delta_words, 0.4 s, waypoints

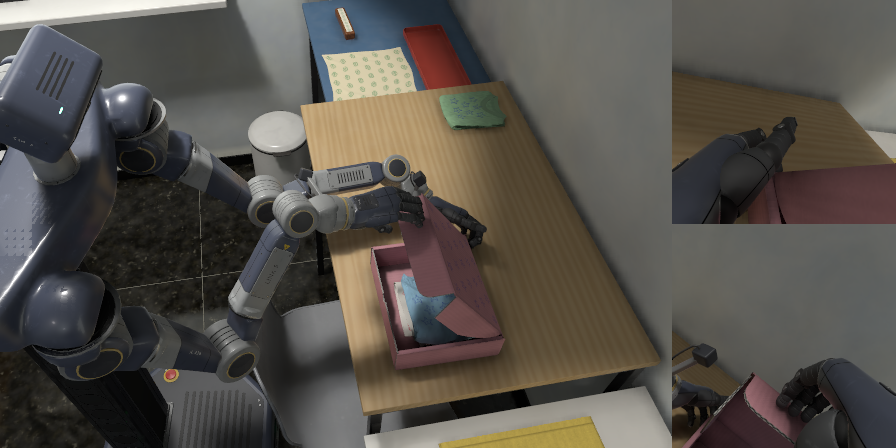R 113 894 736, 52 84 16, 80 -55 24, 44, tips 15 17 124, 21 76 125, 4 76 125, -12 77 122, -27 79 109. L 265 1088 802, 16 57 -80, -98 -2 -22, 0, tips 64 -95 80, 23 -81 105, 4 -84 111, -14 -79 105, -31 -68 91. Base. Camera 1996, -1 78 63, 100 1 0

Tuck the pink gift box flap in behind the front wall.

R left 4 down 2 tipnear 3 tipleft 10 close 24t500512500i500488500m500488500r500488500l500486500 L right 0t500500501i499501500m500500500r500500500l500499500 B500500500
